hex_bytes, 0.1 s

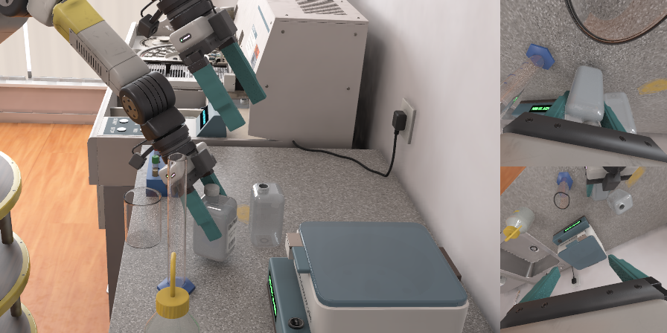R 12 327 891, 55 82 -15, 27 0 96, 110. L -18 597 1005, 53 82 -21, 37 0 93, 59. Camera 672, 2 43 90, 100 -6 0

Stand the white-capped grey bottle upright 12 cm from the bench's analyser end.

8028007FB80080080000D7C38047A5800800800826
